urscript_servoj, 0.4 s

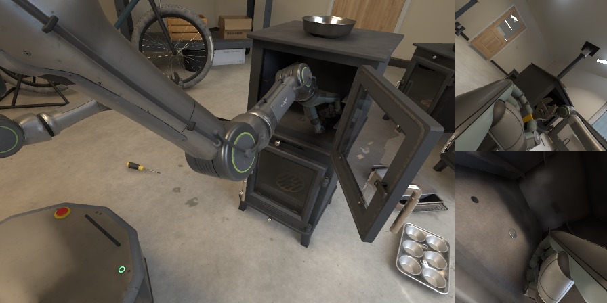R joints 34 17 69 -12 -58 0, 813 -439 510, 12 -47 -87, 99 2 12, 1, tips 20 41 128, 22 67 130, 8 53 76, -12 51 68, -26 50 62. L joints 6 -6 91 87 -51 -6, 581 -13 599, 0 -100 0, -98 0 -18, 4, tips 20 -39 129, 22 -68 130, 8 -53 74, -12 -52 66, -26 -50 60. Torso joints 462. Camera 56 -580 921, 66 46 -59, 59 -81 3
servoj([0.5870, 0.2986, 1.1968, -0.2014, -1.0127, 0.0036]) # right
rq_move(253) # right
set_thumb([0.020, 0.041, 0.128]) # right
set_index([0.022, 0.067, 0.130]) # right
set_middle([0.008, 0.053, 0.076]) # right
set_ring([-0.012, 0.051, 0.068]) # right
set_little([-0.026, 0.050, 0.062]) # right
servoj([0.0988, -0.1123, 1.5826, 1.5134, -0.8985, -0.0962]) # left
rq_move(246) # left
set_thumb([0.020, -0.039, 0.129]) # left
set_index([0.022, -0.068, 0.130]) # left
set_middle([0.008, -0.053, 0.074]) # left
set_ring([-0.012, -0.052, 0.066]) # left
set_little([-0.026, -0.050, 0.060]) # left
set_torso([0.462])

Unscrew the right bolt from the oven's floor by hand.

servoj([0.5870, 0.3773, 1.1799, 0.1342, -0.9836, -0.2667]) # right
rq_move(255) # right
set_thumb([0.024, 0.065, 0.112]) # right
set_index([0.027, 0.045, 0.115]) # right
set_middle([0.007, 0.053, 0.075]) # right
set_ring([-0.013, 0.051, 0.068]) # right
set_little([-0.026, 0.050, 0.061]) # right
servoj([0.1000, -0.1126, 1.5823, 1.5108, -0.8982, -0.0940]) # left
rq_move(255) # left
set_thumb([0.024, -0.063, 0.116]) # left
set_index([0.028, -0.044, 0.112]) # left
set_middle([0.008, -0.053, 0.075]) # left
set_little([-0.025, -0.049, 0.061]) # left
